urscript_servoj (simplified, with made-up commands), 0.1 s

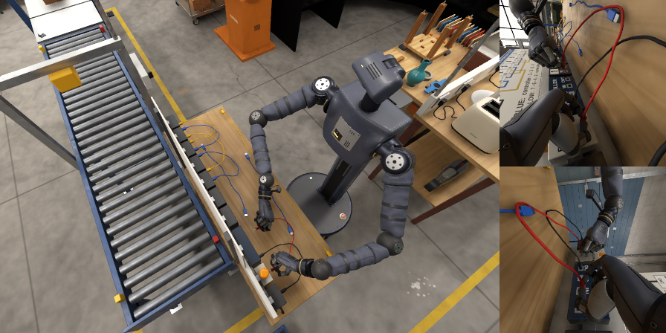R joints 70 20 -94 86 11 -18 14, 628 93 99, 75 19 -64, -2 96 27, 2, tips 18 34 106, 19 58 109, 6 45 62, -10 43 56, -22 42 51. L joints 37 44 -32 80 88 -49 -104, 667 273 82, 74 -1 -67, 1 100 0, 2, tips 18 -34 107, 18 -58 108, 7 -45 63, -10 -43 56, -22 -41 51. Torso joints 767. Base. Camera 807 352 1227, -24 -43 -87, -85 52 -2
right: servoj([1.2140, 0.3574, -1.6362, 1.5040, 0.1982, -0.3164, 0.2486])
right: rq_move(249)
right: set_thumb([0.018, 0.034, 0.106])
right: set_index([0.019, 0.058, 0.109])
right: set_middle([0.006, 0.045, 0.062])
right: set_ring([-0.010, 0.043, 0.056])
right: set_little([-0.022, 0.042, 0.051])
left: servoj([0.6469, 0.7657, -0.5661, 1.4027, 1.5319, -0.8493, -1.8130])
left: rq_move(250)
left: set_thumb([0.018, -0.034, 0.107])
left: set_index([0.018, -0.058, 0.108])
left: set_middle([0.007, -0.045, 0.063])
left: set_ring([-0.010, -0.043, 0.056])
left: set_little([-0.022, -0.041, 0.051])
set_torso([0.767])
set_base([0.000, 0.000, 0.0000])

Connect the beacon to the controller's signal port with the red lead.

right: servoj([1.2144, 0.3573, -1.6367, 1.5030, 0.1988, -0.3155, 0.2486])
right: rq_move(255)
right: set_thumb([0.018, 0.039, 0.104])
right: set_index([0.020, 0.053, 0.106])
right: set_middle([0.007, 0.045, 0.062])
right: set_ring([-0.011, 0.042, 0.056])
right: set_little([-0.021, 0.042, 0.051])
left: servoj([0.6554, 0.7610, -0.5683, 1.3900, 1.5352, -0.8588, -1.8131])
left: rq_move(255)
left: set_thumb([0.018, -0.040, 0.104])
left: set_index([0.019, -0.053, 0.106])
left: set_little([-0.021, -0.041, 0.051])
set_base([0.000, 0.000, 0.0001])
